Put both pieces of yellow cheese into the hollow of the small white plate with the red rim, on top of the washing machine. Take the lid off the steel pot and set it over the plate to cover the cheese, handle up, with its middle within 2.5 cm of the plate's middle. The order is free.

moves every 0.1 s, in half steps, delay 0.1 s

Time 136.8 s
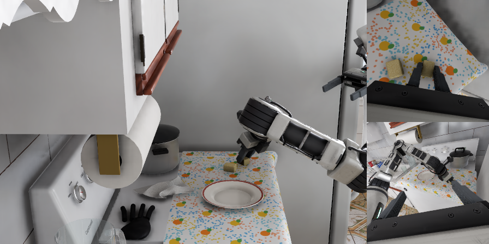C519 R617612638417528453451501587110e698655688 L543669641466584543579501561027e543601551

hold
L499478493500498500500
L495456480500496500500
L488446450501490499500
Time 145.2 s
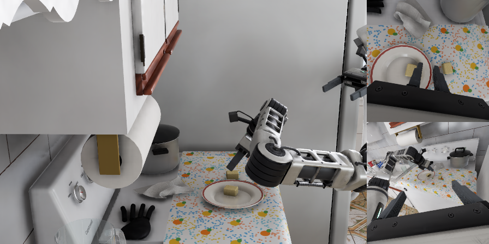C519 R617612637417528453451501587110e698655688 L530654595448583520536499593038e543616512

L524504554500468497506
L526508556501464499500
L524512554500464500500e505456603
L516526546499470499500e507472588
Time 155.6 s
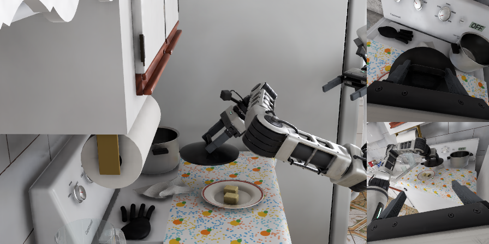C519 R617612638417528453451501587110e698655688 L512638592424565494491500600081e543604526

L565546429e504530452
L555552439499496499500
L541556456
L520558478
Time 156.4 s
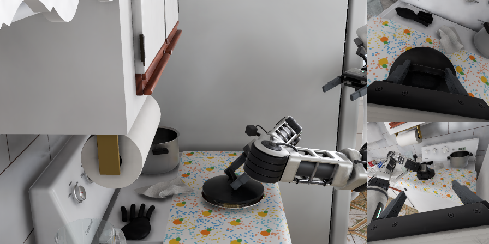C519 R617612638417528453451501587110e698655687 L527658577425565490488500599081e542616515

L500504500
hold
hold
L500500500
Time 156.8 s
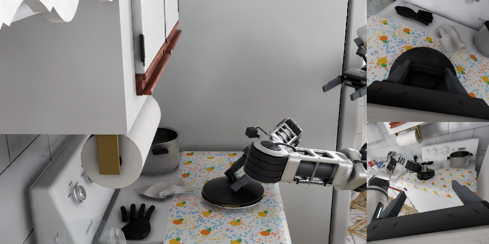C519 R617612638417528453451501587110e698655687 L527659577425565491488500599081e542616515

hold
hold
hold
hold
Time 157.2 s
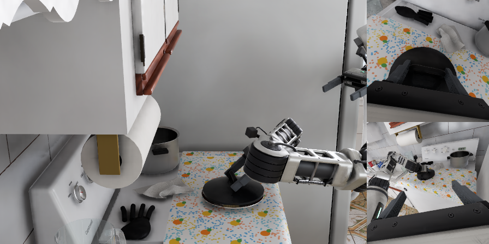C519 R617612638417528453451501587110e698655687 L527659577425565491488500599081e542616515

hold
hold
hold
L500500500500500500522
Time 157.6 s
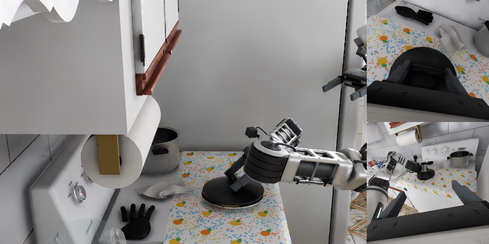C519 R617612638417528453451501587110e698655687 L527659577425565491488500599081e542616515

hold
hold
hold
L503496500
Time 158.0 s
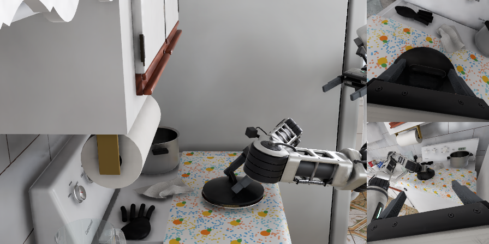C519 R617612638417528453451501587110e698655687 L527659577425565491488500599103e542616515

L510482502
L521464502
L538442505500500500503
L551430507500500500507e514440523
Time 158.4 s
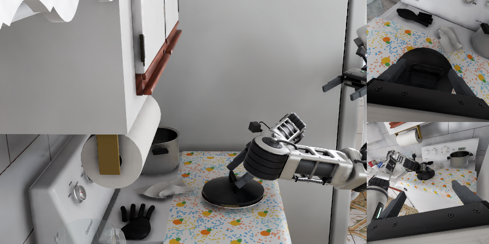C519 R617612638417528453451501587110e698655687 L530653577425565491488500599103e542614516

L559434507e525422526
L559446507e528424526
L552462505e523444525
L541474505
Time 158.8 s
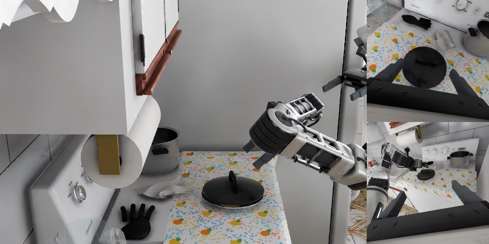C519 R617612638417528453451501587110e698655687 L541641579425565491488500599110e547600521

L523486503
L507496502
hold
hold
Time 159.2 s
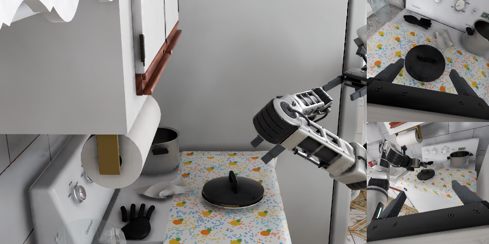C519 R617612638417528453451501587110e698655688 L547638579425565491488500599110e549595524

hold
hold
hold
hold
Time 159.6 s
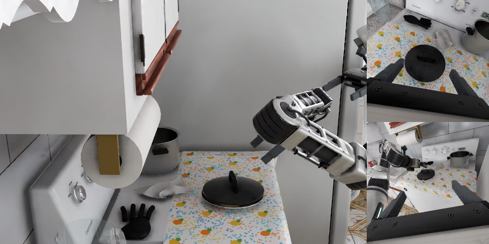C519 R617612638417528453451501587110e698655688 L547638579425565491488500599110e549595524

hold
hold
hold
hold
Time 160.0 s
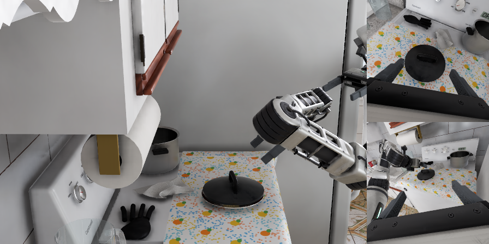C519 R617612638417528453451501587110e698655688 L547638579425565491488500599110e549595524

hold
hold
hold
hold
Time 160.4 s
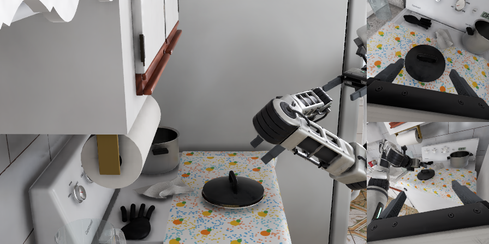C519 R617612638417528453451501587110e698655688 L547638579425565491488500599110e549595524

hold
hold
hold
hold
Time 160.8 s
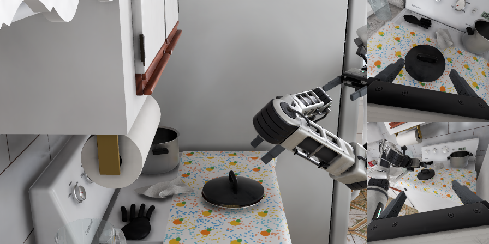C519 R617612638417528453451501587110e698655688 L547638579425565491488500599110e549595524

done
